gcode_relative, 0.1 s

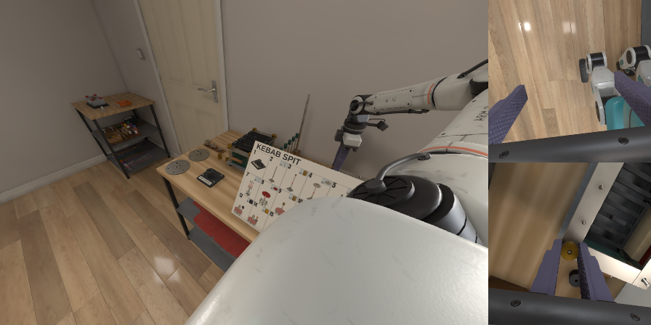R 144 -726 127, 0 0 -100, -28 96 0, 23. L 248 279 365, 0 0 -100, 0 -100 0, 128. Base. Head -52 38. Camera 123 -68 560, 49 -62 -61, -79 -61 0

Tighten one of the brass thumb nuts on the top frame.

T1 G91 G1 X0.0 Y0.0 Z0.0 A0.0 B0.0 C0.0 S0.3
